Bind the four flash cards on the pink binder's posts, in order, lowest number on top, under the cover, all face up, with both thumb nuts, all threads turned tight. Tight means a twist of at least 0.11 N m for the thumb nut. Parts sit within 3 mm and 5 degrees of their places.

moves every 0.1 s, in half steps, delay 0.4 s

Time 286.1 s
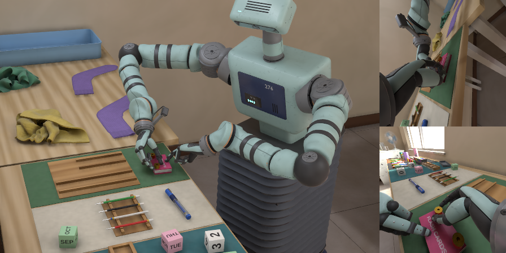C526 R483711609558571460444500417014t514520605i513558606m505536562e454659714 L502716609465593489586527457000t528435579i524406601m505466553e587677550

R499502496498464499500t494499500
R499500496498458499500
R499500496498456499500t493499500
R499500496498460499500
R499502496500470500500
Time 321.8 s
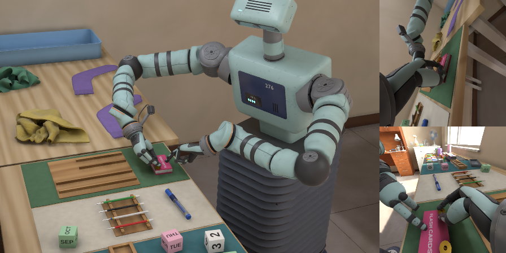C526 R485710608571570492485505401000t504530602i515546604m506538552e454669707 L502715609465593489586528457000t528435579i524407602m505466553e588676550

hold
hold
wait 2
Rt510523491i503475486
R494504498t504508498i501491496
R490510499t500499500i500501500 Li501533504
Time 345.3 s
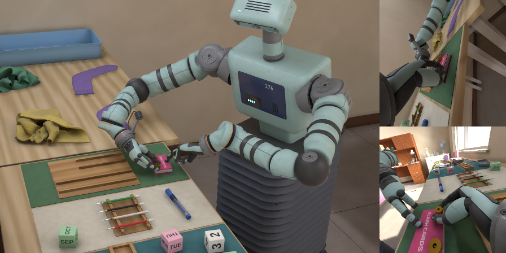C526 R484712608582557498498500400011t515521605i513554606m505536560e460689703 L502715609465593489586528457000t528435579i524408602m505466553e588676550

Rt500518493i504478491m500500498
Rt502529486i507468483m500500497
R498500499500502500500t502530486 Li499534504
R499500502500514500500t501523491i505476489m500500497
R499500504500528500500t500515495i503483494
R499502504500534500500t501519493i504481492m500500497
R499502504500536500500t501522492i504477490
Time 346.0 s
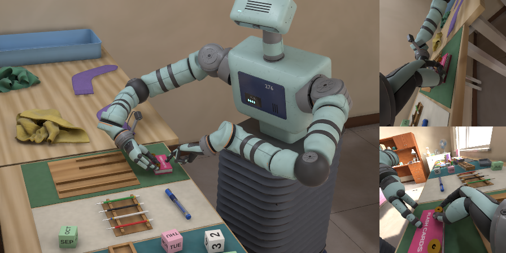C526 R484712607582557499499500400005t515526604i513551605m505537561e460689703 L502715609465593489586528457000t528435579i525407602m505466553e588677550

R499500504500536500500t501525489i504474487m500500497 Li499535503
R499500504498534499500t502528488i504471485
R499500504498522499500t503530485i505469482m500500498
R497500501t503531485i506468481m500500498
hold
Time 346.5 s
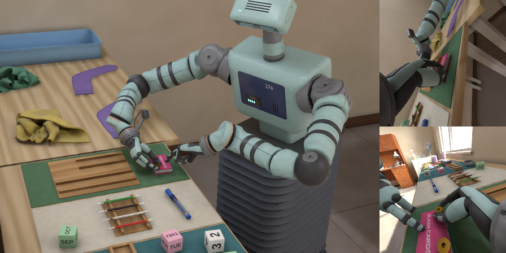C526 R484712608579558480475501403005t515526604i515551606m505537557e461688712 L502715609465593489586528457000t528435579i524407602m505466553e588677550

Rt504530485m500501498
R498500499500500500500
hold
hold
hold
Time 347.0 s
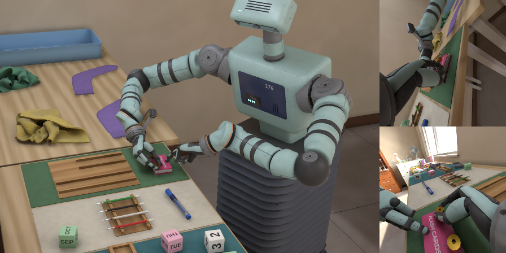C526 R484711608575557467460500408004t514528604i514551606m505538553e461685717 L502715609465593489586528457000t528435579i524407602m505466553e587676550

R498500499500500500500
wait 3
Rt505528487i506468482 Li499534503
Rt502514495i502483494
R494500500500502500500t500499500i499500500
Ri501501500
Rt500499500i501501500
Rt499499499i500501499
Rt499498499i499502499
R498500499t499495500i499505499m500499504
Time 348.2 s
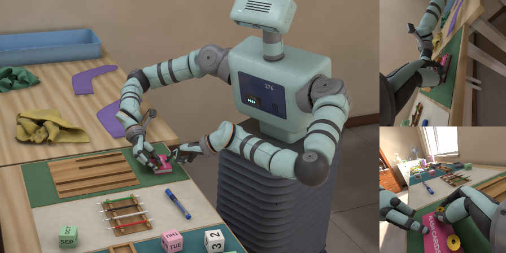C526 R484711608575557467460500408006t514527604i513552606m505538552e460685717 L502715609465593489586528457000t528435579i524408602m505466553e588677550

Rm500499503 Li499533504
Rt498495501i500502500m500499506
Rt498496501m500500505
Rm500501504 Li500533504
Rt498497501m500501503
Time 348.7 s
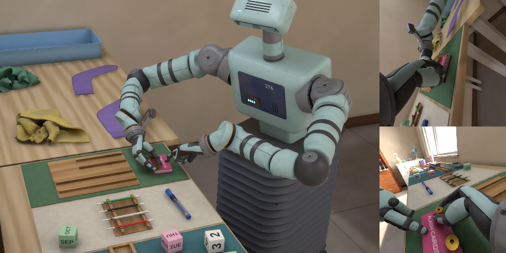C526 R484711608575557467460500408011t514523603i513555605m505538553e461685717 L502715609465593489586528457000t528435579i524408602m505466553e588676550

Rm500500502
Rt497498501
Rm500500501 Li500534504
Rm500500501
Rt497499500
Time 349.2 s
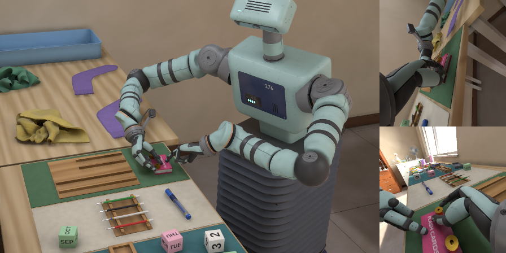C526 R484711608575557467460500408016t514519604i513558605m505537560e460685717 L502715609465593489586528457000t528435579i524407602m505466553e588676550

hold
Rt497501500
Rt498506499i500495500 L499522496
R500500500t499507499 L499514497
Ri500495500 L501504498
Rt498505500i500495500 L503496497
Rt498500500i500495500 L505492497i498530502
Rt498503499i500497499 L505490497i498523501
Rt499508497i501493497m500500499 L505492497i499517499
Rt499513496i502489496m500500497 L502490501i499492500
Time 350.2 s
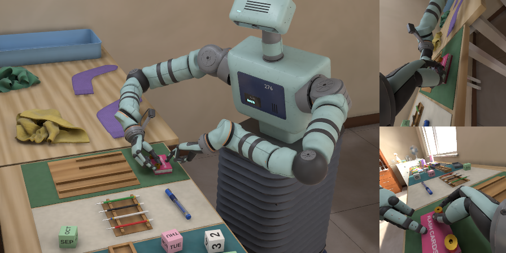C526 R483711608575557467460500408009t515524605i513554605m505537562e460685717 L501714609466593488587526457000t528435579i526412603m505466553e586675550

Li499480498
Rt499510497i501491497m500500497 Li499484498
R502498501500498500500t499506498i501495498m500500497 L502498501i498489498
R503496499500494500500t499504499 L500498500i499491497
R501496496499488502500i501495499m500500497 L498500499i500492498
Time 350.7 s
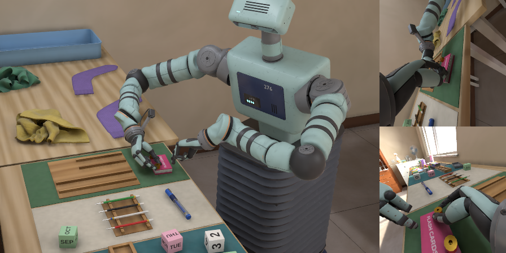C526 R483711608575557467460500408007t515525604i513551605m505537561e460685718 L502711609470594486588522457000t528437581i526432606m505466553e585671549

R502498494500482500500
R504498493500478500500t500505499 L497500501
R504498493500476500500 L496500501
R504498493500476500500 L494500500
R504498493500476500500 L494500500
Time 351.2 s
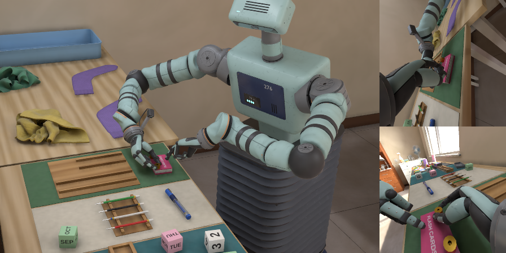C526 R483711608576557471464500407007t514524604i513552605m506537557e460686716 L501711609470594485588521457000t528435580i524410603m505466553e584670550

R504498493502478501500 L496500501
R504498493501482503500 L496500501
R504498495499486502500
R503498497500490500500 L498500499
R503498499500494500500
